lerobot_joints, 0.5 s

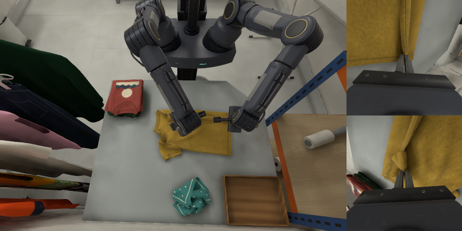R joints -11 70 9 64 -32 81 -86, 503 -75 37, -36 -22 -91, 77 48 -42, 5. L joints 13 62 22 78 -39 77 -65, 470 182 27, -43 3 -90, -90 5 43, 3. Torso joints 535. Base. Camera 829 -65 817, -42 -3 -91, -3 100 -2
{"right_j1.pos": -11.2, "right_j2.pos": 70.2, "right_j3.pos": 8.9, "right_j4.pos": 64.4, "right_j5.pos": -31.8, "right_j6.pos": 80.7, "right_j7.pos": -85.8, "right_grip.pos": 5, "left_j1.pos": 12.6, "left_j2.pos": 62.2, "left_j3.pos": 21.9, "left_j4.pos": 77.7, "left_j5.pos": -38.6, "left_j6.pos": 76.8, "left_j7.pos": -64.9, "left_grip.pos": 2, "t1.pos": 535.1, "forward.pos": 0.0, "left.pos": 0.0, "turn_left.pos": 0.0}

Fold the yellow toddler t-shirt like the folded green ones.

{"right_j1.pos": -12.2, "right_j2.pos": 72.9, "right_j3.pos": 9.1, "right_j4.pos": 59.0, "right_j5.pos": -31.5, "right_j6.pos": 83.3, "right_j7.pos": -86.7, "right_grip.pos": 6, "left_j1.pos": 12.6, "left_j2.pos": 62.2, "left_j3.pos": 21.9, "left_j4.pos": 77.7, "left_j5.pos": -38.6, "left_j6.pos": 76.8, "left_j7.pos": -64.9, "left_grip.pos": 0, "t1.pos": 535.1, "forward.pos": 0.0, "left.pos": 0.1, "turn_left.pos": 0.0}
